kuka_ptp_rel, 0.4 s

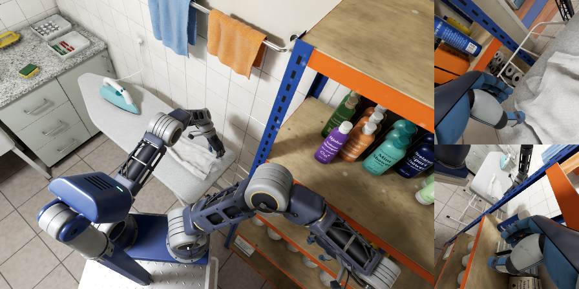R joints 76 30 -41 90 38 100 -153, 167 -548 1249, 0 0 -100, 86 50 0, 37, tips 12 14 105, 18 64 105, 3 65 105, -11 64 102. L joints -28 67 -2 68 44 63 -129, 662 -205 951, 0 0 -100, 63 78 0, 34, tips 12 -16 105, 18 -62 106, 3 -63 105, -11 -63 102. Torso joints 691. Camera -32 -202 2106, 54 -1 -84, 7 -100 6

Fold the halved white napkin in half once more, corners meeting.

R: GRIP(37.4)
L: PTP_REL {A1 2.86, A2 -2.64, A3 1.92, A4 12.10, A5 1.19, A6 -6.80, A7 -7.75}
L: GRIP(19.5)
L: SET_thumb({thumb_x 0.5, thumb_y -5.7, thumb_z -1.0})
L: SET_index({index_x 0.0, index_y 6.7, index_z -0.3})
L: SET_middle({middle_x 0.0, middle_y 7.4, middle_z -0.1})
L: SET_ring({ring_x 0.0, ring_y 7.8, ring_z 0.0})
